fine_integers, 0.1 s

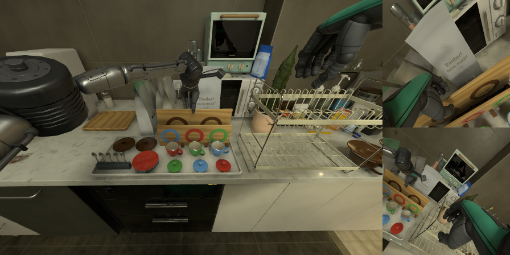R 420 -252 402, 17 0 -99, 99 1 17, 32, tips 15 23 124, 21 70 125, 4 70 125, -13 71 122, -28 73 109. L 667 -10 202, -1 1 -100, -100 -1 1, 32, tips 15 -24 124, 21 -70 125, 4 -70 125, -12 -71 122, -28 -73 109. Base. Head 0 30. Camera 138 0 472, 81 0 -59, 0 -100 0
42024,-25181,40234,21185,21397,1801,3177,1535,2339,12396,2093,7008,12525,409,7024,12505,-1264,7127,12184,-2760,7302,10938,66701,-954,20193,-22339,22067,168,3173,1504,-2363,12448,2093,-7026,12519,412,-7045,12515,-1242,-7133,12165,-2757,-7290,10943,0,0,0,9,5193

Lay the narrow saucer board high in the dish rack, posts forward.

41894,-25149,40276,21179,21390,1814,3195,1545,2311,12401,2089,6984,12500,432,7089,12507,-1267,7124,12188,-2749,7327,10936,66612,-993,17318,-22343,22047,106,3201,1515,-2339,12451,2091,-6974,12564,414,-7062,12521,-1246,-7190,12168,-2751,-7275,10943,-18,-16,0,18,5205
